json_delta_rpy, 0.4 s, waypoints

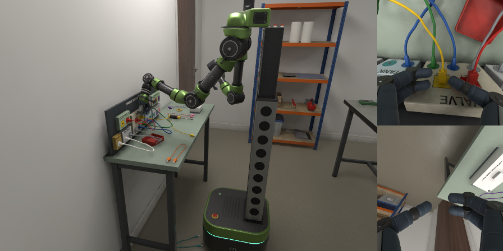R 251 -518 1052, 9 -28 -95, 85 52 -7, 26, tips 0 -22 130, 12 21 131, -12 21 131. L 660 134 999, 13 -6 -99, 7 100 -5, 27, tips 0 22 129, 12 -21 131, -12 -23 130. Base. Camera -20 1548 1544, 23 -90 -37, -97 -25 0

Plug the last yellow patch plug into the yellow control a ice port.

{"right": {"position": {"x": 0.3, "y": -0.1, "z": 0.1}, "thumb": {"thumb_x": 0.0, "thumb_y": 1.2, "thumb_z": -0.8}, "index": {"index_x": 0.0, "index_y": 0.4, "index_z": 0.3}, "middle": {"middle_x": 0.0, "middle_y": 0.6, "middle_z": 0.1}}, "left": {"position": {"x": -55.6, "y": -24.7, "z": 40.0}, "rotation": {"roll": -7.6, "pitch": -19.6, "yaw": 15.9}, "thumb": {"thumb_x": 0.0, "thumb_y": 0.5, "thumb_z": -0.2}, "index": {"index_x": 0.0, "index_y": -0.4, "index_z": -0.1}, "middle": {"middle_x": 0.0, "middle_y": 1.1, "middle_z": 0.5}}, "base": {"forward": 0.0, "left": -0.4, "turn_left": 0.0}}
